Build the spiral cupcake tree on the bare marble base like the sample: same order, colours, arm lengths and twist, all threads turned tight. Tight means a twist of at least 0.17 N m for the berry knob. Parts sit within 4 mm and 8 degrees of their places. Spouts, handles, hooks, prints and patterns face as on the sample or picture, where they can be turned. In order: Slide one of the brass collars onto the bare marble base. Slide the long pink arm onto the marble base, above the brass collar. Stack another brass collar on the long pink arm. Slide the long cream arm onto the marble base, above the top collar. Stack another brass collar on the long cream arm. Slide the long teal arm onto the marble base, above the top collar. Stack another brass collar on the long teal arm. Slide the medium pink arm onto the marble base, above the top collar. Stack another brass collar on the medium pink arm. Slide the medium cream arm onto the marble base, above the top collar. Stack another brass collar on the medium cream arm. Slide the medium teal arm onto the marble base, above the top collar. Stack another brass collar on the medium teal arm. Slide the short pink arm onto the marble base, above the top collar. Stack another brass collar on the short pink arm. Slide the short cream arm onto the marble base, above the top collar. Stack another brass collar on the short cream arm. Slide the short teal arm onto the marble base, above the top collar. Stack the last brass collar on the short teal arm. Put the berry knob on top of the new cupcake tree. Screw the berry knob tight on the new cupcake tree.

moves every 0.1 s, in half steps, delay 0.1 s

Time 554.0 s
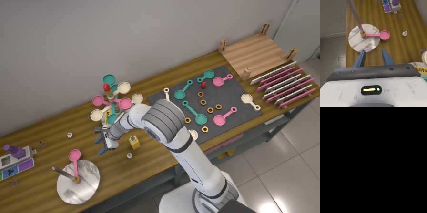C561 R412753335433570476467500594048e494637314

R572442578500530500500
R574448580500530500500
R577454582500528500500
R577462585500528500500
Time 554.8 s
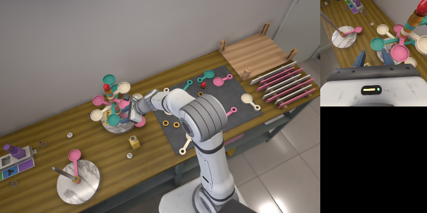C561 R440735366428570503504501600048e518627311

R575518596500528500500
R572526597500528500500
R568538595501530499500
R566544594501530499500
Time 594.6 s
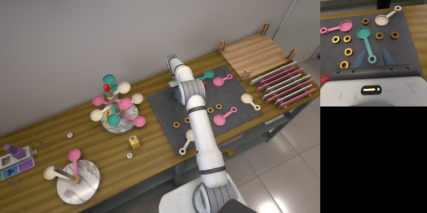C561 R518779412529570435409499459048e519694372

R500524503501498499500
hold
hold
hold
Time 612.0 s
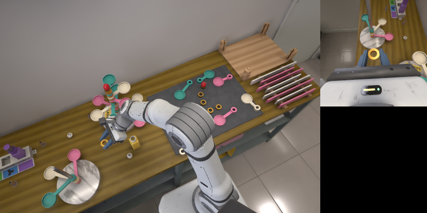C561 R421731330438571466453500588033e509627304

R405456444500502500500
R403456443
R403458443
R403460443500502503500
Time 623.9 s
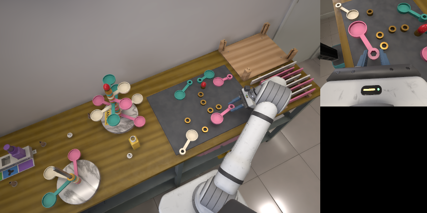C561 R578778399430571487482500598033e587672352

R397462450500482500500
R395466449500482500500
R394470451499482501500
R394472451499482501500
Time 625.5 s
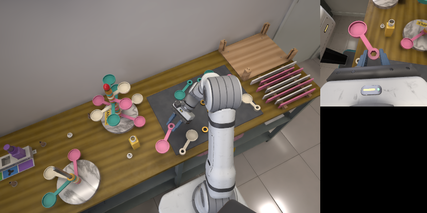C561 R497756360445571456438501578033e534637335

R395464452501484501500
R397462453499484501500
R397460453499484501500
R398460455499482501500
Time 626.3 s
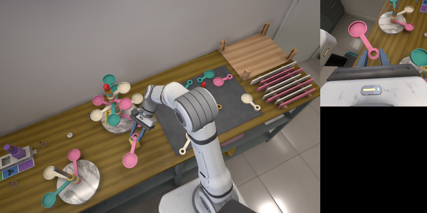C561 R456741341458571444421501561033e514632320

R399456457499484501500
R399454457499484501500
R400454456499484501500
R400452456499482501500
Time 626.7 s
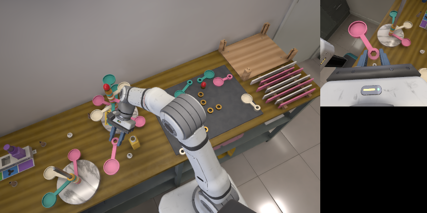C561 R433731331465571439413500550033e505632315

R400452456500482500500
R400454456500484500500
R400456456499484501500
R400458456499484501500
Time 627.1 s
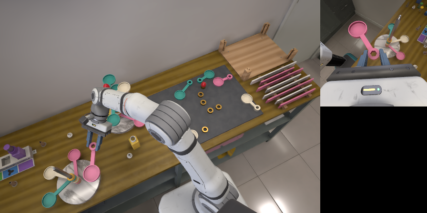C561 R413722322473571435408501539033e496635311

R398458455499484501500
R397462453499484501500
R400468450499484501500
R402482450499484501500
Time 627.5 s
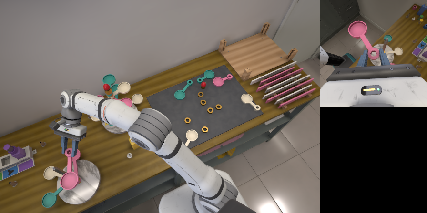C561 R395715314480571432404501529033e483642310

R410498451500486500500
R436518461500490500500
R467532473
R491530486
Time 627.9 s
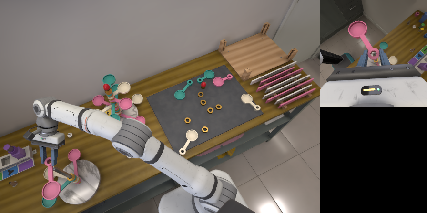C561 R377715304487571431402501519033e469654308

R500520494499500501500
R500510497
hold
hold
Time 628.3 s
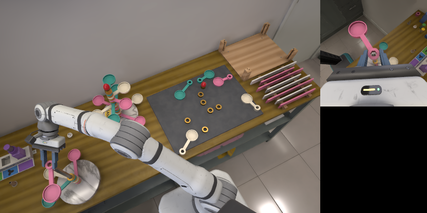C561 R376719303487570430402500519033e467656308

hold
hold
R500510497
R501520493
R501528493
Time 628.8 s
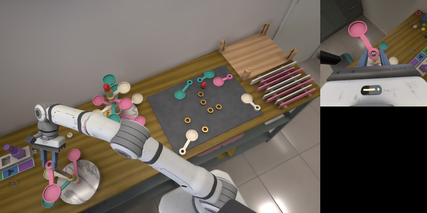C561 R377719303487570430402500519033e467656308

R501528496
R501528499
R501530499
R500534500
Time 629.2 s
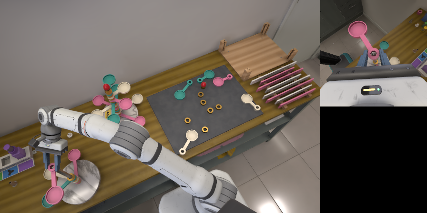C561 R377724302487570430402500519033e467657308

R500544500
R500564500
R500584500
R499594501
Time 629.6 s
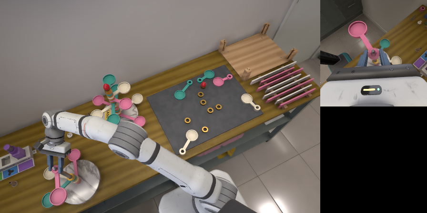C561 R377734302487570430402500519033e465660309

R500598500
R500598500
R500594500
R500578500
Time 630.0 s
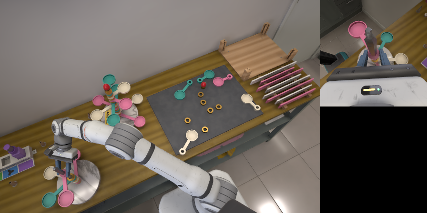C561 R377751302487570430402500519033e460668311

R500560500
R500538500
R500520500
R500508500
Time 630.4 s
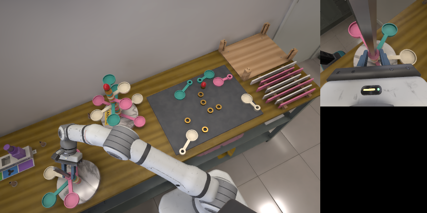C561 R377767302487570430402500519033e456675312

hold
hold
hold
R500500500500500500512
hold
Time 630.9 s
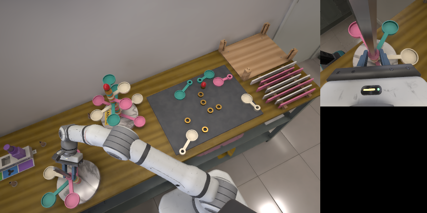C561 R377768302487570430402500519033e456675312

hold
hold
hold
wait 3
R502488518
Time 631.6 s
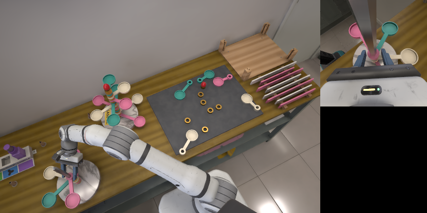C561 R377768302487570430402500519045e456675312

R508476536
R514466556
R525464562500500500503
R550466564503498500500
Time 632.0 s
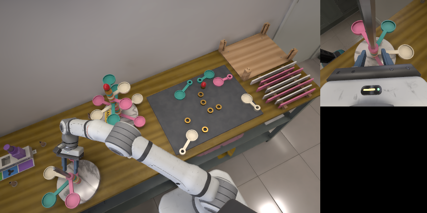C561 R379763309486570430402500519045e458674315

R578470559
R599474554504498498500
R608478551504498498500
R607482548504498498500
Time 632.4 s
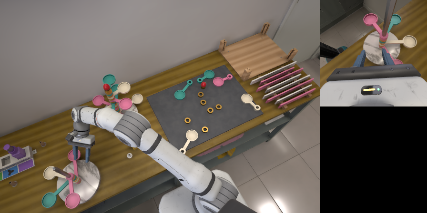C561 R394757321487572432402500519048e466665320

R610484545504498498500
R611484543504498498500
R611486543504496498500
R611488543504498498500
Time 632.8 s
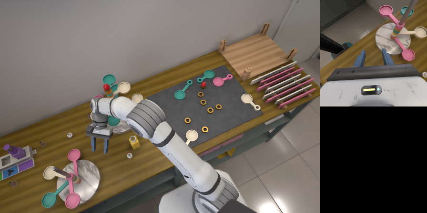C561 R416754330488574433402500518048e478654324

R611490543504498498500
R611492543
R611496543
R609504546501498499500
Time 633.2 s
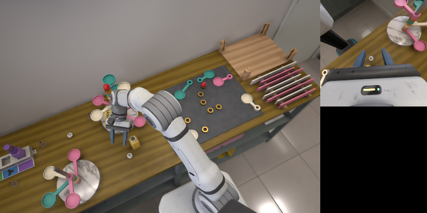C561 R438752339489575435401500517048e491646327

R607510548
R605518551499500499500
R603526552
R601532555497500500500
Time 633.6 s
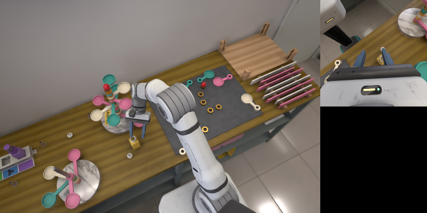C561 R459755349489575435401500517048e501644332

R598534556497500500500
R597534557497500500500
R597534557497500500500
R597534557497500500500
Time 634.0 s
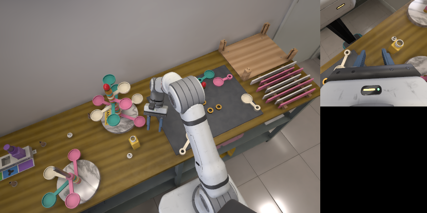C561 R476760358488573433402500518048e510648341

R597536557499502499500
R595536559499502499500
R595538559497502500500
R595540559497500500500
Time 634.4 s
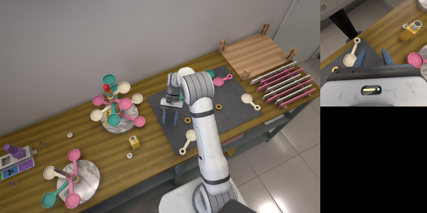C561 R498768372487572432402500519048e519655351

R595542556
R588546552499500499500
R578548545
R551550533
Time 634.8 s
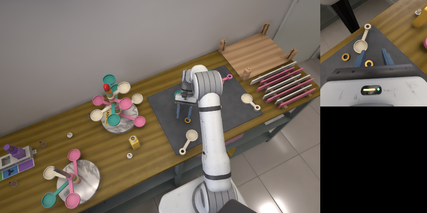C561 R516777382486570430402500519048e530665361

R528546517500500500500
R509534505
R501522501
hold
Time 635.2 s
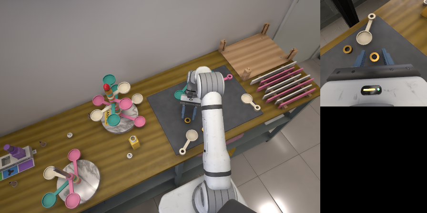C561 R521785386486570430402500519048e534673366

hold
hold
hold
R500514500
R500530500
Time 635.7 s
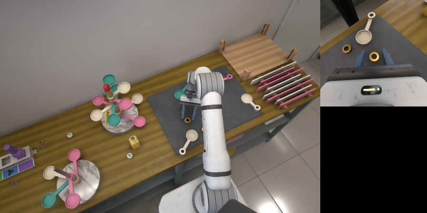C561 R521786386486570430402500519048e534674366

R500538500
R500536500
R500528500
R500518500
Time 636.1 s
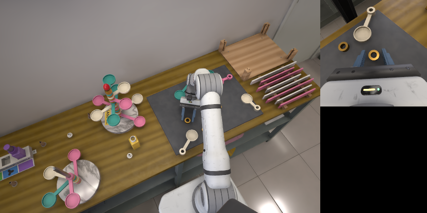C561 R521792386486570430402500519048e533679369

hold
hold
R500500500500500500479
hold
